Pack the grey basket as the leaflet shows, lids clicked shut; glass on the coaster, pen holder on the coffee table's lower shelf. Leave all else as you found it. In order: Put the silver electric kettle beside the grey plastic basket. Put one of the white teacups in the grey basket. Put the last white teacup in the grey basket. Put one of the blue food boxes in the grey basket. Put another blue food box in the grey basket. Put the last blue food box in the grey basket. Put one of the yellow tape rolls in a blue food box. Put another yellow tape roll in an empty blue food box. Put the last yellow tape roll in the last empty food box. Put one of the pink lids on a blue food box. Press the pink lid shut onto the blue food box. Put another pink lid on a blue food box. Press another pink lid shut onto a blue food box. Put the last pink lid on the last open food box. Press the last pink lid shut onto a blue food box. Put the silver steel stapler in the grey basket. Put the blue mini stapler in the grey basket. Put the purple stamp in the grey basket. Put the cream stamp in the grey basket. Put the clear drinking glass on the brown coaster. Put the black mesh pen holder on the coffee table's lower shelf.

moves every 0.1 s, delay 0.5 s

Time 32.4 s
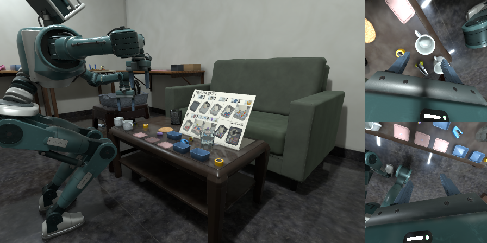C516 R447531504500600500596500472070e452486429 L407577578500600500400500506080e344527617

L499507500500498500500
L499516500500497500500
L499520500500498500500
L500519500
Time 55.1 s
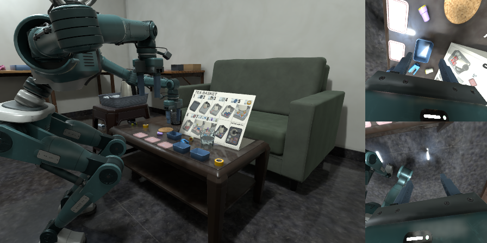C516 R469531433501600500578500437070e446486362 L486586537500600500568500573068e422523576

L500516500
L500510500
L500503500
hold
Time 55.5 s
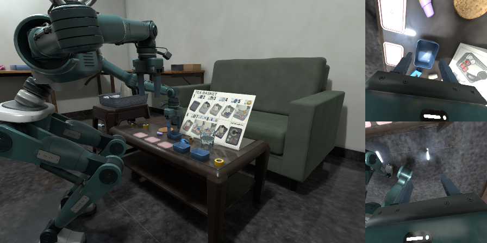C516 R469531433501600500578500437070e446486362 L486597534499600500570501571068e423528572

L500499501500500499497
hold
L500500500500500500497
hold
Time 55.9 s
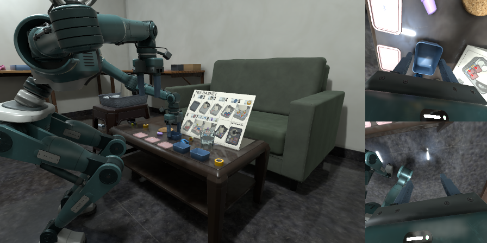C516 R469531433501600500578500437070e446486362 L486604534499600500570501571068e423530569

L500500500500500500497
L500500500
L500500500500500500497
hold
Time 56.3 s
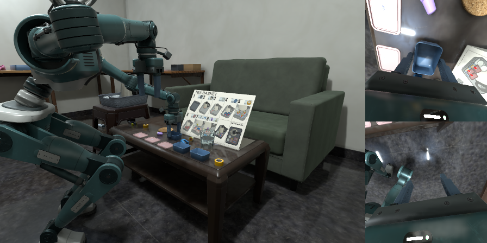C516 R469531433501600500578500437070e446486362 L486604534500600500570500571065e422530569

hold
hold
L498490502
L495480506
L487475518
